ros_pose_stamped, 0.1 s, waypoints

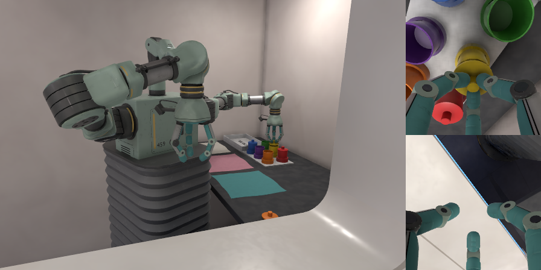R 382 -131 1169, 0 0 -100, 0 100 0, 39, tips 0 -28 146, 24 14 146, -24 14 146. L 48 760 984, 2 3 -100, -59 81 1, 10, tips 0 13 146, 12 -7 147, -11 -6 146. Base. Camera 919 -583 1396, -72 65 -24, 67 74 1
right_pose: {position: {x: 0.3815, y: -0.1309, z: 1.1693}, orientation: {x: -0.001, y: -1.000, z: 0.000, w: 0.001}}
right_gripper: {position: 0.0395}
right_thumb: {thumb_x: 0.0000, thumb_y: -0.0279, thumb_z: 0.1464}
right_index: {index_x: 0.0239, index_y: 0.0139, index_z: 0.1461}
right_middle: {middle_x: -0.0239, middle_y: 0.0139, middle_z: 0.1461}
left_pose: {position: {x: 0.0475, y: 0.7601, z: 0.9838}, orientation: {x: -0.309, y: 0.951, z: 0.009, w: 0.015}}
left_gripper: {position: 0.0103}
left_thumb: {thumb_x: 0.0000, thumb_y: 0.0128, thumb_z: 0.1463}
left_index: {index_x: 0.0118, index_y: -0.0066, index_z: 0.1467}
left_middle: {middle_x: -0.0114, middle_y: -0.0065, middle_z: 0.1458}
base: {forward: 0.0000, left: 0.0000, turn_left: 0.000}

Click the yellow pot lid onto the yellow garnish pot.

right_pose: {position: {x: 0.3815, y: -0.1312, z: 1.1693}, orientation: {x: -0.001, y: -1.000, z: 0.000, w: 0.001}}
right_thumb: {thumb_x: 0.0000, thumb_y: -0.0280, thumb_z: 0.1464}
right_index: {index_x: 0.0243, index_y: 0.0140, index_z: 0.1462}
right_middle: {middle_x: -0.0243, middle_y: 0.0140, middle_z: 0.1462}
left_pose: {position: {x: 0.0472, y: 0.7602, z: 0.9768}, orientation: {x: -0.310, y: 0.951, z: 0.010, w: 0.015}}
left_gripper: {position: 0.0000}
left_thumb: {thumb_x: 0.0000, thumb_y: 0.0006, thumb_z: 0.1401}
left_index: {index_x: -0.0042, index_y: 0.0055, index_z: 0.1357}
left_middle: {middle_x: 0.0027, middle_y: 0.0018, middle_z: 0.1366}
base: {forward: 0.0001, left: 0.0001, turn_left: -0.001}
